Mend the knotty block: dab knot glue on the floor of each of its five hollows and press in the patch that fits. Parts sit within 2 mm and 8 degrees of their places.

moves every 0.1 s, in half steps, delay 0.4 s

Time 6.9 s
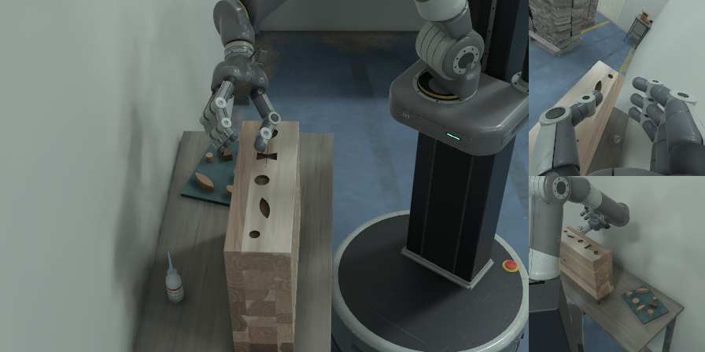C542 R483753561501542409410461481047t500463676i530534678m500534678r470534678e563667629

R500498500500504498500
R494496498493516491500
R490496495486530481500
R490496495484538477500
R488496495486538475500
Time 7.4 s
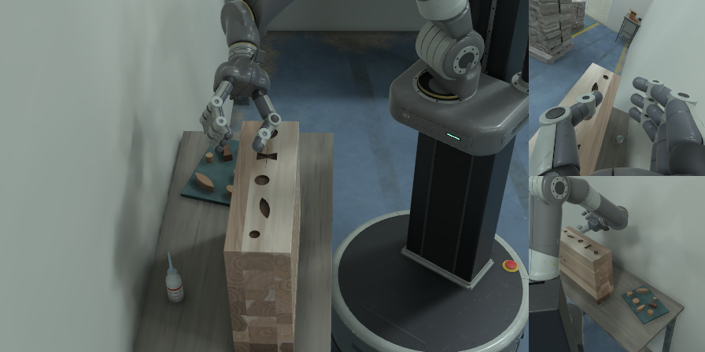C542 R482752561496540408407465489048t500463676i530535678m500535678r470535678e565667629

R482502501490538475500
R475512510496538474500
R464530527512530475500
R455550542528520476500
R448562552538508479500
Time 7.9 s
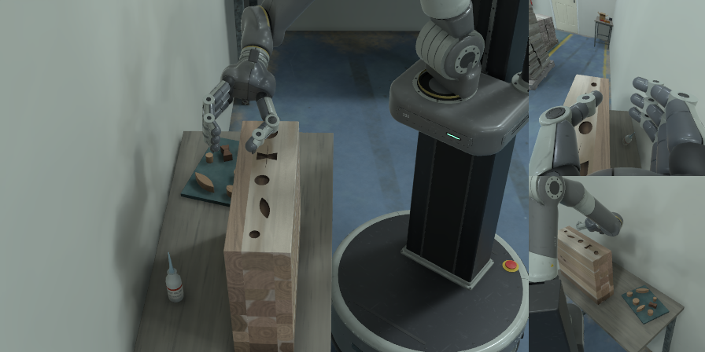C542 R478752560473532409404487524048t500463676i530535678m500535678r470535678e571665630

R448566556543500483500
R449566560547496484500
R452566558547494484500e449528458
R450568556547494484500
R452574552545492484500
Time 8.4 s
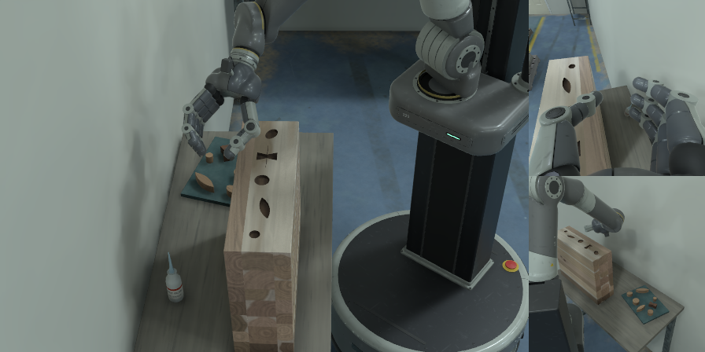C542 R467764570468556423407498537048t500463676i530535678m500535678r470535678e569665629

R450586548539494487500
R451600540529496490500
R461610517506500498500
R473612492481502508500
R488598477465506515500
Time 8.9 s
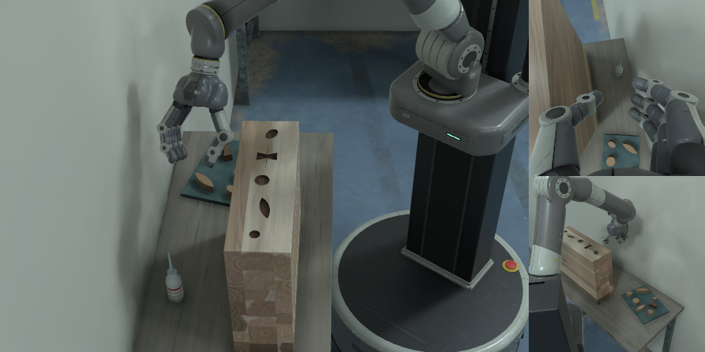C542 R452787588484588455405498530048t500463676i530535678m500535678r470535678e549677615

R499582466457508517500
R503574462453508520500e444544549
R501572462453510520500e436560547
R501572460453510518500
R501570462453508518500
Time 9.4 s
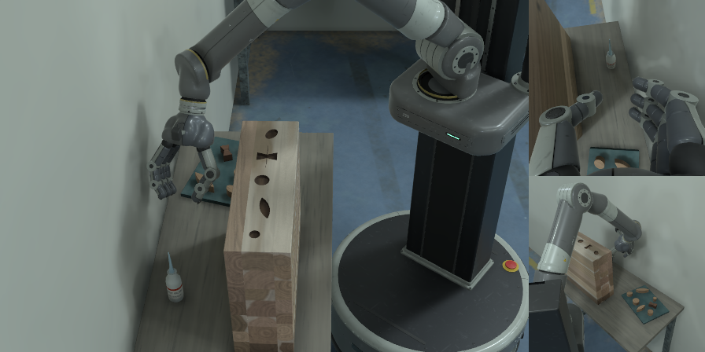C542 R446814585479578441405499532048t500463676i530535678m500535678r470535678e531691619

R501566464455508518500
R499560468459508517500
R498544476469508512500
R499528484481506508500
R499512492490504505500
